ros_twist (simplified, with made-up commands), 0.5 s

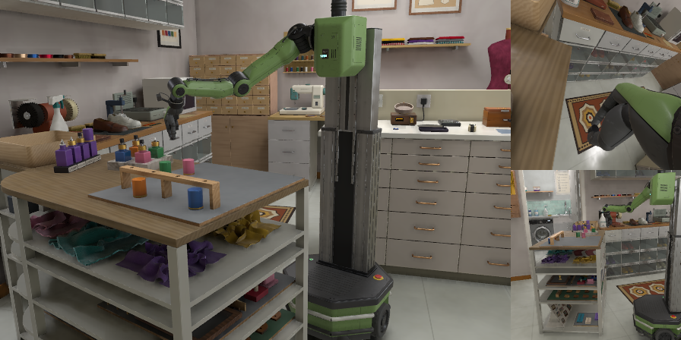R 519 -546 964, 8 18 -98, -43 -88 -20, 4, tips 14 33 124, 16 58 125, 6 45 63, -10 43 56. Base. Camera 1807 851 1260, -78 -58 -24, -59 81 -2

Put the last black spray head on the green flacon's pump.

twist: {linear: {x: 0.095, y: 0.036, z: 0.034}, angular: {x: 0.00, y: -0.09, z: 0.68}}
gripper: {position: 0.000}
thumb: {thumb_x: 0.002, thumb_y: 0.001, thumb_z: 0.001}
index: {index_x: 0.000, index_y: 0.000, index_z: 0.000}
middle: {middle_x: 0.000, middle_y: 0.000, middle_z: 0.000}
ring: {ring_x: 0.000, ring_y: 0.000, ring_z: 0.000}
cmd_vel: {linear: {x: 0.000, y: 0.000}, angular: {z: 0.000}}
